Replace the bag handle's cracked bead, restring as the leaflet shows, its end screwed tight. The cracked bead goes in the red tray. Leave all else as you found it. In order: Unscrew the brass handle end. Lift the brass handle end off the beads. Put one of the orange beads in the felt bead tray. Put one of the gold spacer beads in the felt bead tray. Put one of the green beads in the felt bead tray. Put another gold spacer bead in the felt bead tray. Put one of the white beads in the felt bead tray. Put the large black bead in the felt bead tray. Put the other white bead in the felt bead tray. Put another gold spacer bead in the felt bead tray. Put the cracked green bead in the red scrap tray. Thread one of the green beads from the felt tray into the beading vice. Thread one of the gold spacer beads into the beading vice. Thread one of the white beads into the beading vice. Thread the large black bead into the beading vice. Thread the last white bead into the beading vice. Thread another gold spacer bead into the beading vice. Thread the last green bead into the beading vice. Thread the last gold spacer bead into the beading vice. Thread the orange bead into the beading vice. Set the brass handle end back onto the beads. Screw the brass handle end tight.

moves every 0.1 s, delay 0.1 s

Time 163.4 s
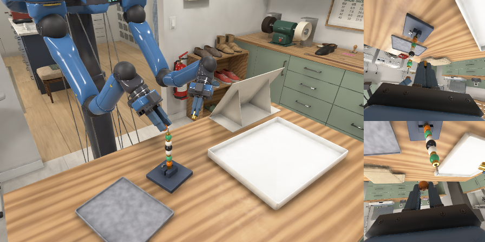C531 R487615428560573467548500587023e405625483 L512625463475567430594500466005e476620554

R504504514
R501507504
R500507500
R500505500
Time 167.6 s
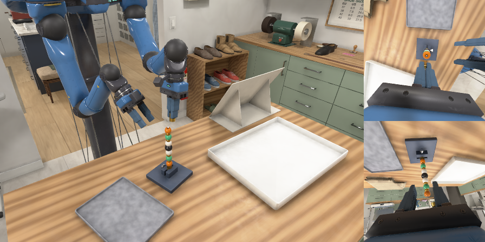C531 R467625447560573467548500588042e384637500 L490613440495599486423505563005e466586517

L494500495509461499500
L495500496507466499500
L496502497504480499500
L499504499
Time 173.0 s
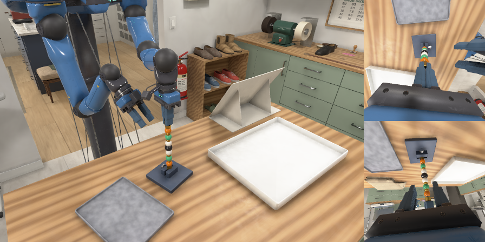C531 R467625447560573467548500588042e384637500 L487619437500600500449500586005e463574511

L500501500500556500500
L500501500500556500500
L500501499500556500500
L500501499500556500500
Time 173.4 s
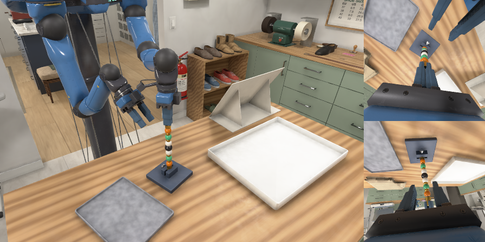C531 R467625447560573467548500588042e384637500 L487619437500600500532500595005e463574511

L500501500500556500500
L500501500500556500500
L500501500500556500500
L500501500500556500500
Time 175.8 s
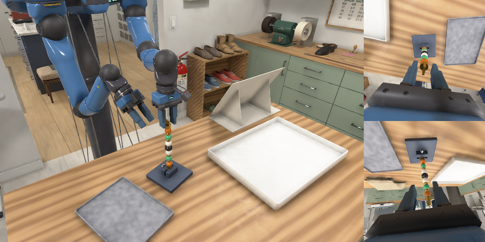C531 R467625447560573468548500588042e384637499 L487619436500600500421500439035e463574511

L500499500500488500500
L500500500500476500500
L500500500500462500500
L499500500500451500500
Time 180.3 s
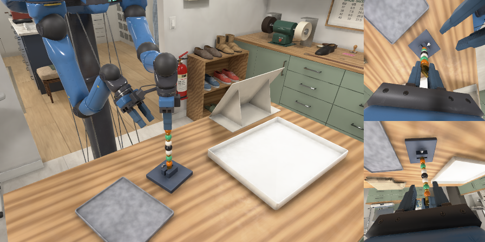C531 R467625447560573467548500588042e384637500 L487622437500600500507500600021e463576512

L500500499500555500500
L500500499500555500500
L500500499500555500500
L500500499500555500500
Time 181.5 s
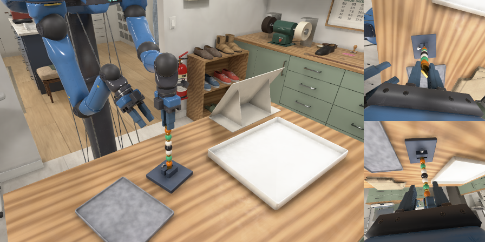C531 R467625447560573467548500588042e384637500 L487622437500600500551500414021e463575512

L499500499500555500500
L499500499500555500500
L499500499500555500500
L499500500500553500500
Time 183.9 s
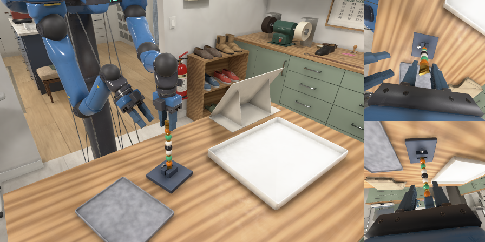C531 R467625447560573467548500588042e384637500 L487622436500600500585500447035e463576512

L500500500500445500500
L499500500500445500500
L500499500500445500500
L500499500500446500500
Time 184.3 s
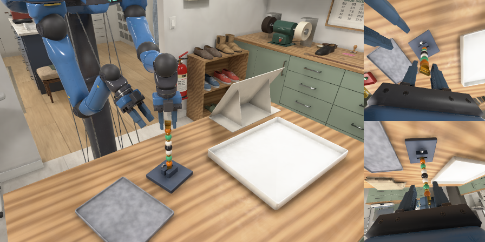C531 R467625447560573467548500588042e384637500 L487622436500600500596500529035e463575511

L500500501499446500500
L500500501499445500500
L500500500500445501500
L500500500500445501500
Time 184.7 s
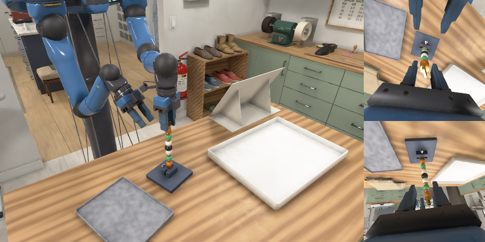C531 R467625447560573467548500588042e384637500 L487622436500600500543500590035e462576512

L500499500500445500500
L500499500500446500500
L499499500500446500500
L499500501500445500500
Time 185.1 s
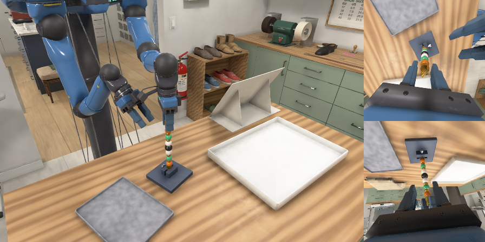C531 R467625447560573467548500588042e384637500 L487622436500600500462500592035e463575512

L500500501500445500500
L500500500500447500500
L500499500500456500500
L500499500500468500477
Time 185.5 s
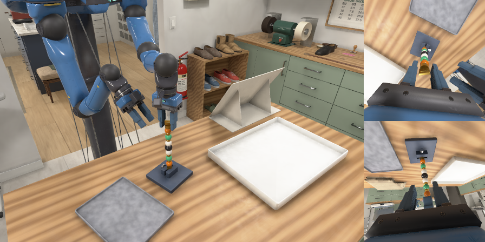C531 R467625447560573467548500588042e384637500 L487622436500600500407500536035e463575512

L500500500500481500500
L500500500500492500500
hold
hold
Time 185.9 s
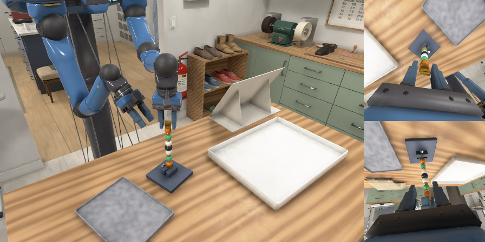C531 R467625447560573467548500588042e384637500 L487622436500600500401500512031e463575511

hold
hold
hold
L500500500500512500500
L500500500500526500500
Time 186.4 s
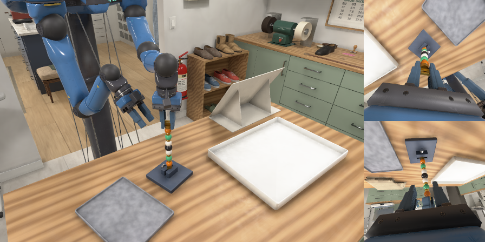C531 R467625447560573467548500588042e384637500 L487622436500600500401500515023e463575511

L500500500500540500500
L500500500500550500500
L500500500499554500500
L500500500499555500500
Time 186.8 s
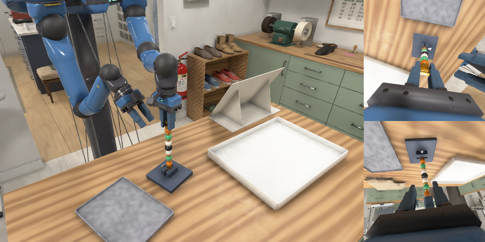C531 R467625447560573467548500588042e384637500 L487622436500600500430500572023e463575511

L500500500500555500500
L500500500500555500500
L501500500500555500500
L501500499500555500500
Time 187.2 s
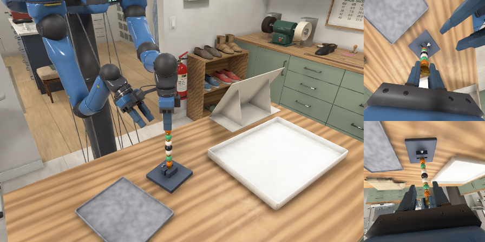C531 R467625447560573467548500588042e384637500 L487622437500600500507500600023e463575512

L501500499500555500500
L501500499499555500500
L500500499499555500500
L500500499500555500500
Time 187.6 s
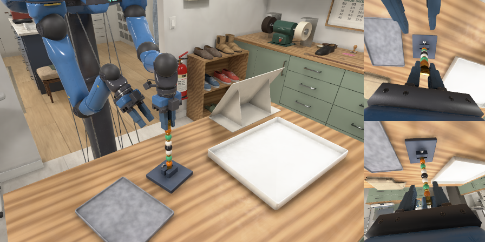C531 R467625447560573467548500588042e384637500 L487622437500600500579500561023e463576512

L500500499500555500500
L500500499500555500500
L500500499500555500500
L500500499500555500500
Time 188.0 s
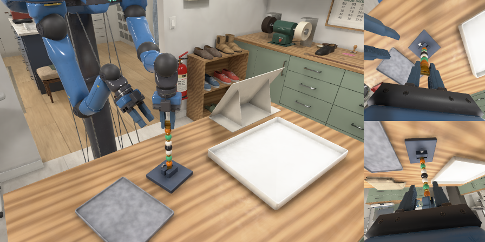C531 R467625447560573467548500588042e384637500 L487622437500600500598500481023e463576512

L500500499500555500500
L499500499500555500500
L499500499500555500500
L499500499500555500500
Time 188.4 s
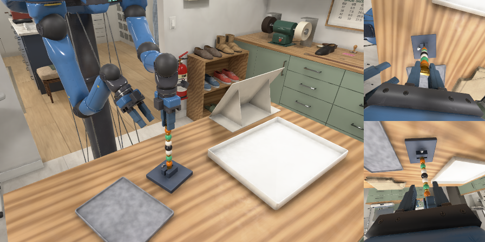C531 R467625447560573467548500588042e384637499 L487622437500600500551500414023e463576512

L499500499500555500500
L499500499500555500500
L499500499500555500500
L499500500500554500500
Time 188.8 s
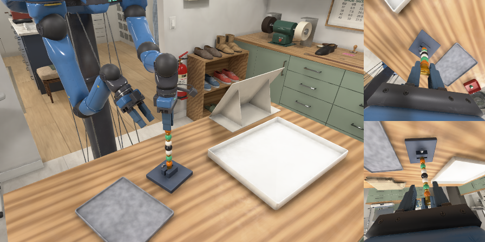C531 R467625447560573467548500588042e384637499 L487622436500600500470500405023e463575512

L499500500500544500500
L499500500500531500512
L499500500500517500500
hold
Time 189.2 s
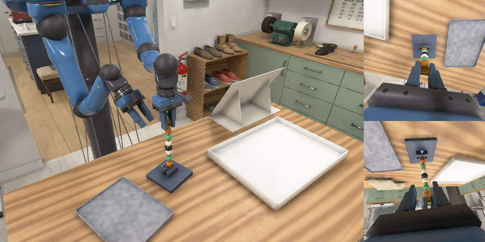C531 R467625447560573467548500588042e384637499 L487622436500600500422500437023e463576512

hold
hold
hold
L500500500500498500500
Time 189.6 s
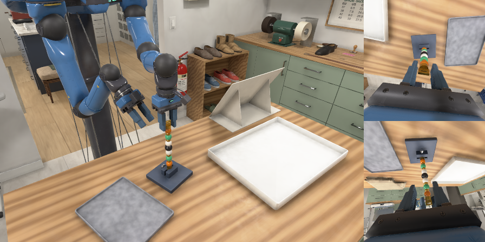C531 R467625447560573467548500588042e384637499 L487622436500600500421500439035e463576511

L500500500500488500500
L500499501500476500500
L500499501500462500500
L500500500500451500500
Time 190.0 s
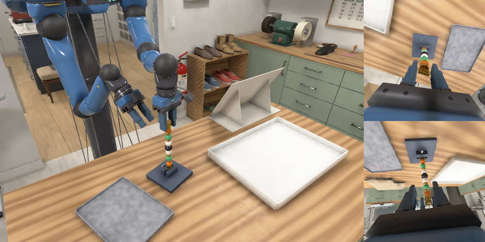C531 R467625447560573467548500588042e384637500 L487622436500600500440500420035e463576512

L500500500500446500500
L500499500500445500500
L500499501500445500500
L500500501500445500500
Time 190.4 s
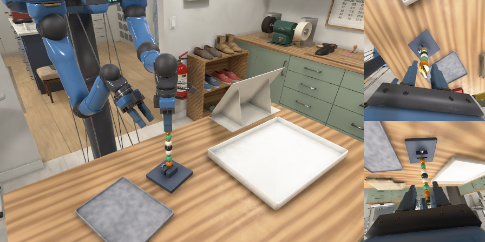C531 R467625447560573467548500588042e384637500 L487622436500600500517500402035e463575512

L500500500500445500500
L500500500500446500500
L499499500500446500500
L499500501500445500500
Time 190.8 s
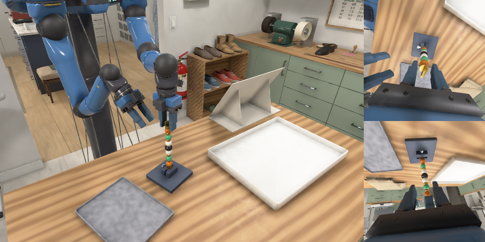C531 R467625447560573467548500588042e384637500 L487622436500600500585500447035e463576512

L500499500500445500500
L500500500500445500500
L500500501500446500500
L500500501500446500500
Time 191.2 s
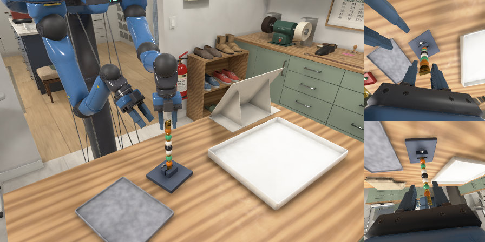C531 R467625447560573467548500588042e384637500 L487623436500600500596500528035e463575511

L500499500499445500500
L500499500499445500500
L500500501500446501500
L500500501500445501500
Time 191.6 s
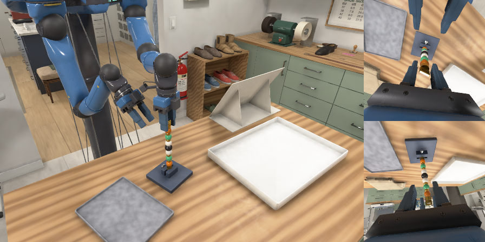C531 R467625447560573467548500588042e384637500 L487622436500600500543500590035e462576512

L500500500500445500500
L500500500500445500500
L499499500500446500500
L500499500500446500500
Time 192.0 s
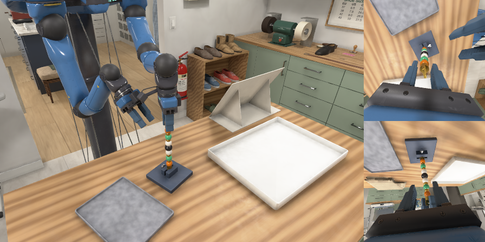C531 R467625447560573467548500588042e384637500 L487622436500600500461500592035e463576512

L500500500500445500500
L500500500500447500500
L500499500500456500500
L500499500500467500477
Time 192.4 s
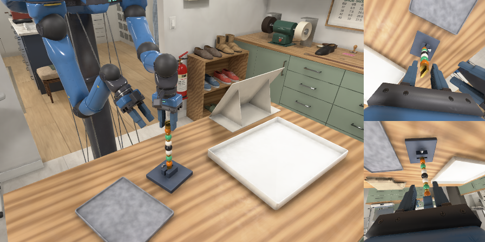C531 R467625447560573467548500588042e384637500 L487622436500600500407500536035e463576512

L500500501500481500500
L500500501499493500500
hold
L499500500500500500500
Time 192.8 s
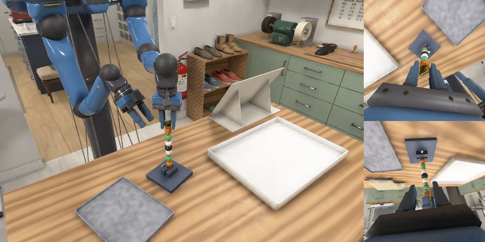C531 R467625447560573467548500588042e384637500 L487622437500600499401500512022e463576512

hold
hold
L500500500
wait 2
L500500500501512500500
L500500500501526500500
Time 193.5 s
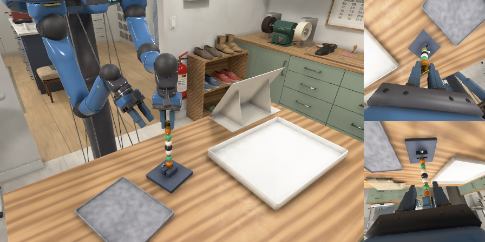C531 R467625447560573467548500588042e384637500 L487622437500600499401500512021e463576512

L500500500500539500500
L500500500500549500500
L500500500500554500500
L500500500500555500500
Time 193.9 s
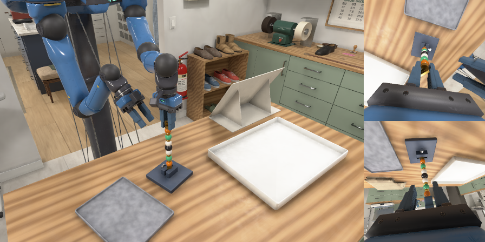C531 R467625447560573467548500588042e384637500 L487622437500600500423500564021e463576512

L500500500500555500500
L500500500500555500500
L500500500500555500500
L500500500500555500500
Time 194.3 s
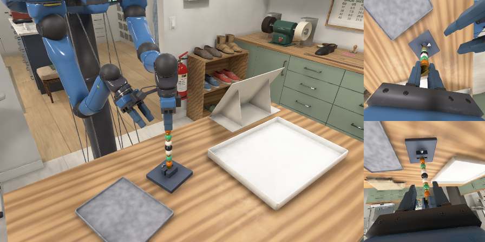C531 R467625447560573467548500588042e384637500 L487622437500600500496500600021e463576512

L500500500500555500500
L500500500500555500500
L500500500500555500500
L500500500500555500500
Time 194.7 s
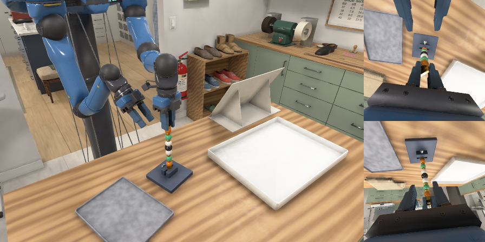C531 R467625447560573467548500588042e384637500 L487622436500600500572500569021e463575512

L500500500500555500500
L500500500500555500500
L500500500500555500500
L500500500500555500500
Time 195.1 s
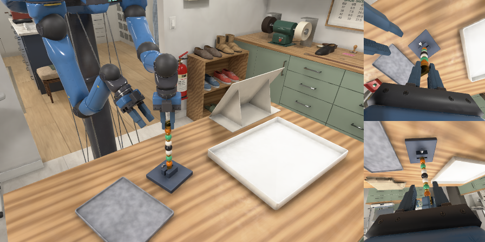C531 R467625447560573467548500588042e384637500 L487623436500600500600500492021e463575512

L500500500500555500500
L500500500500555500500
L500500500500555500500
L500500500500555500500
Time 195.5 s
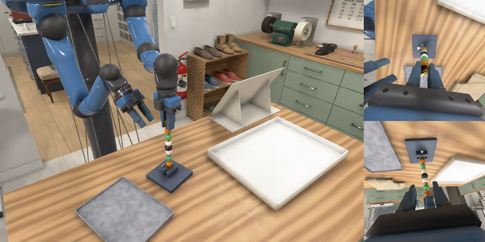C531 R467625447560573467548500588042e384637500 L487623436500600500560500420021e463576512

L500500500500556500500
L500500500500555500500
L500500500500555500500
L500500500500553500500
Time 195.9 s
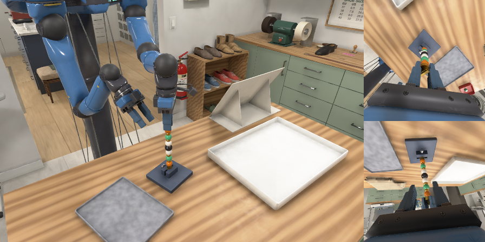C531 R467625447560573467548500588042e384637500 L487623437500600500480500402021e463576512

L500500500500543500500
L500500500500532500514
L500500500500517500500
L500500500500505500500
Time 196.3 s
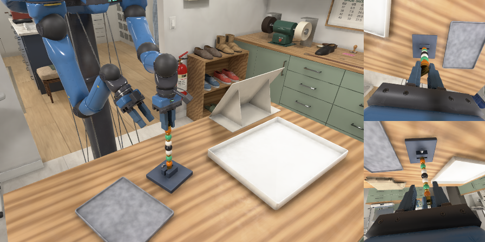C531 R467625447560573467548500588042e384637500 L487623437500600500424500435021e463576512

hold
L500500500500498500500
L500500501500488500500
L500499501500476500500
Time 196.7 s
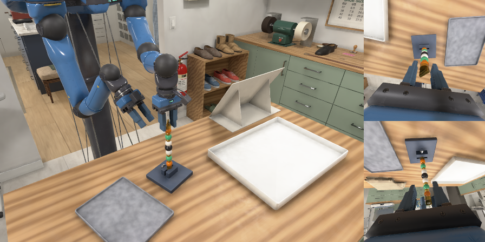C531 R467625447560573467548500588042e384637499 L487623436500600500422500438035e463576512

L500499500500461500500
L499500500500450500500
L499499500500446500500
L500498500500446500500
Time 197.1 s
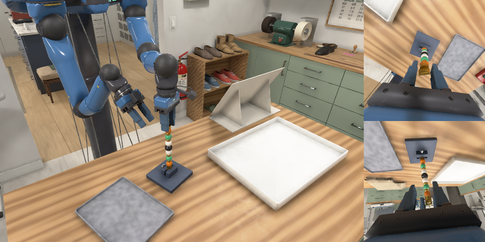C531 R467625447560573467548500588042e384637500 L487623437500600500466500406035e463576512

L500498500500446500500
L500499501500445500500
L500498501500445500500
L500498500500445500500
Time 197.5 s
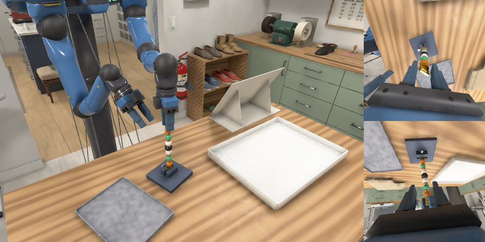C531 R467625447560573467548500588042e384637500 L487622436500600500547500412035e463576512

L500498500500446500500
L500498500500446500500
L500498500500445500500
L500498500500445500500
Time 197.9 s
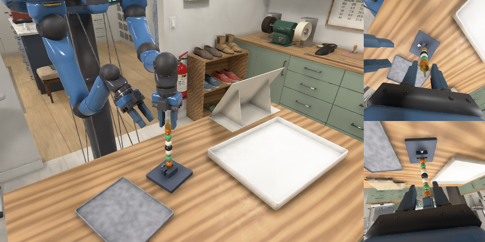C531 R467625447560573467548500588042e384637500 L487621436500600500597500476035e463575512

L499498501500445500500
L499498501500446500500
L500498500499446500500
L500498500499445500500
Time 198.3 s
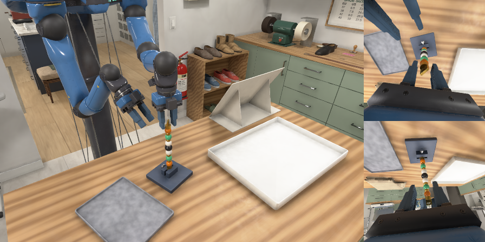C531 R467625447560573467548500588042e384637500 L487621437500600500583500556035e463575511

L500499500500445500500
L500499500500445500500
L500498500500445500500
L500498500500446500500
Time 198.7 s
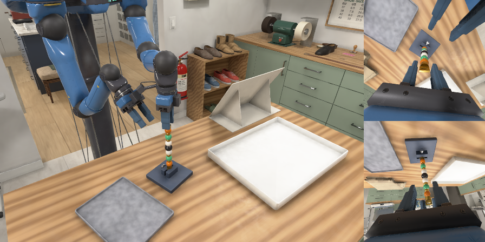C531 R467625447560573467548500588042e384637500 L487620436500600500513500599035e463575511

L500498500500446500500
L500498501499445500500
L500499501499445500500
L500500500500447500500
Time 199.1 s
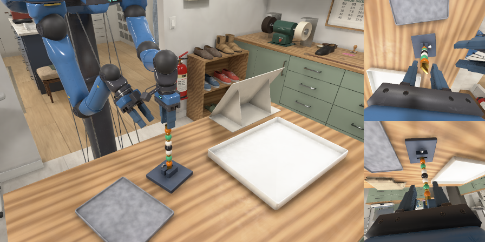C531 R467625447560573467548500588042e384637500 L487619436500600500435500576035e463575511

L500499500500456500500
L499499500500467500465
L499500500500481500500
L500500500500493500500
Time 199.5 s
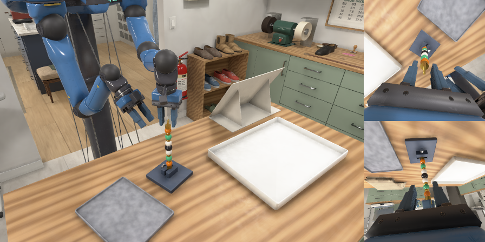C531 R467625447560573467548500588042e384637500 L487619437500600500402500518035e463575511

hold
hold
hold
hold
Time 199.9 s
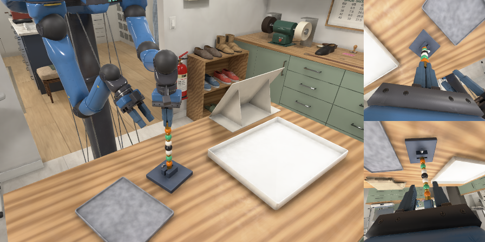C531 R467625447560573467548500588042e384637500 L487620436500600500401500512005e463575511

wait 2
L500499500500511500500
L500499500500525500500
L500499500500538500500
L500499500500548500500
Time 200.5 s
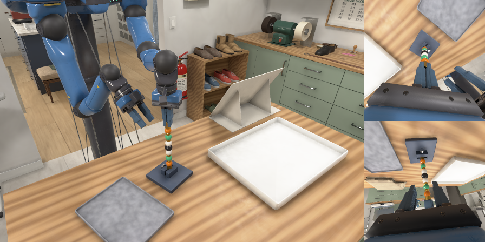C531 R467625447560573467548500588042e384637500 L487620436500600500405500530005e463575511

L500499500500552500500
L500499500500552500500
L500499500500553500500
L500499500500553500500
